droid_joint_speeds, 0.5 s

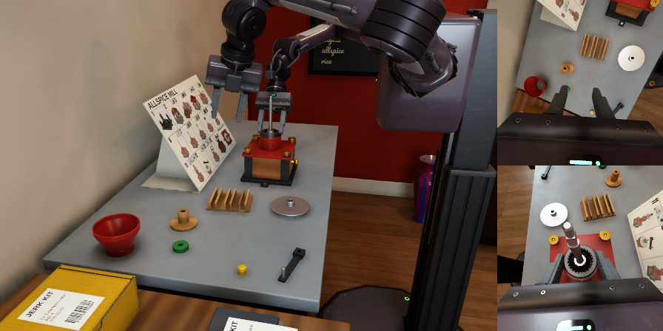R joints 100 57 -109 117 -42 19 -113, 438 -63 151, 1 65 -76, 100 -2 -1, 55. L joints 143 66 -121 110 -82 24 -123, 480 295 302, 24 -19 -95, -95 -25 -19, 42. Torso joints 703. Base. Camera 252 1127 553, 19 -90 -40, -98 -21 -1

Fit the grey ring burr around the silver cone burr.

[0.00, 0.00, 0.00, -0.01, 0.00, 0.00, 0.00, 0.36, 0.00, 0.00, 0.00, 0.00, 0.00, 0.00, 0.00, 0.61, 0.000, 0.000, 0.000, 0.000]
